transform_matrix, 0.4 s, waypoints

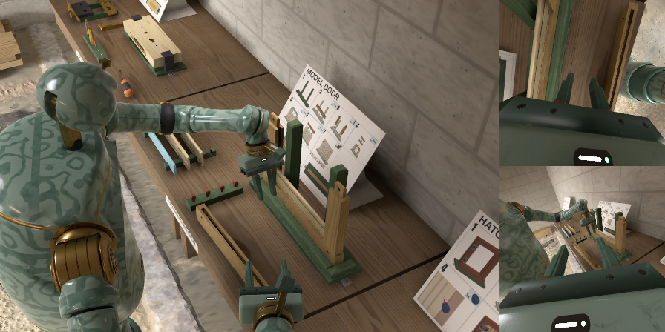R 387 -296 420, 16 97 -16, 99 -17 -1, 54. L 507 161 172, 10 -35 -93, -97 -26 0, 30. Base. Camera 187 -1024 1323, 17 74 -65, 98 -22 0
right matrix: 0.037 0.986 0.165 0.387 0.156 -0.168 0.973 -0.296 0.987 -0.011 -0.160 0.420; gripper: 0.054
left matrix: 0.242 -0.965 0.099 0.507 -0.899 -0.261 -0.352 0.161 0.366 -0.004 -0.931 0.172; gripper: 0.030
base: 0.000 0.000 0.000

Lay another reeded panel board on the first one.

right matrix: 0.037 0.986 0.165 0.387 0.157 -0.168 0.973 -0.295 0.987 -0.010 -0.161 0.420
left matrix: 0.171 -0.966 0.195 0.478 -0.629 -0.259 -0.733 0.293 0.758 0.002 -0.652 0.167
